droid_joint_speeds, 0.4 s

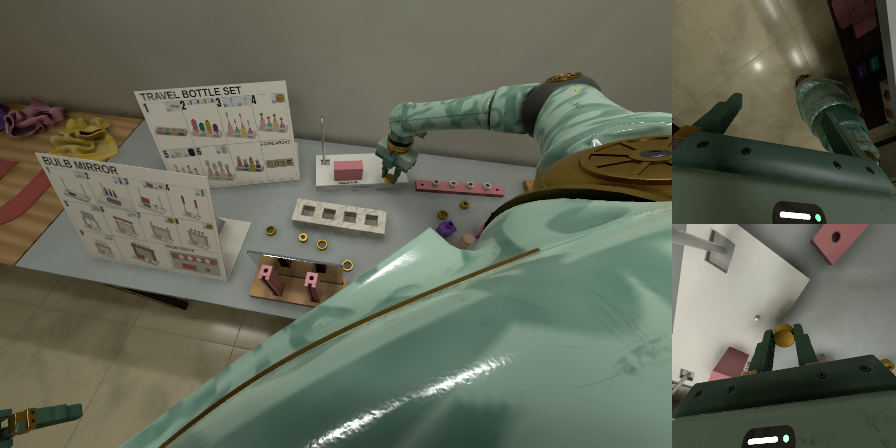R joints 58 65 -86 77 100 -70 110, 415 -475 67, 0 1 -100, -97 -23 0, 27. L joints -38 81 18 131 96 -91 66, 271 398 187, 0 -1 -100, 0 -100 1, 110. Torso joints 438. Base. Head -35 60. Camera 91 -38 658, 41 -29 -87, -57 -82 0

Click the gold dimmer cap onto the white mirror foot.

[0.14, -0.25, -0.04, -0.52, 0.21, -0.08, -0.29, 1.00, 0.00, 0.00, 0.01, 0.00, 0.00, -0.01, 0.00, 0.00, -0.001, 0.000, 0.000, 0.000, 0.00, 0.00]
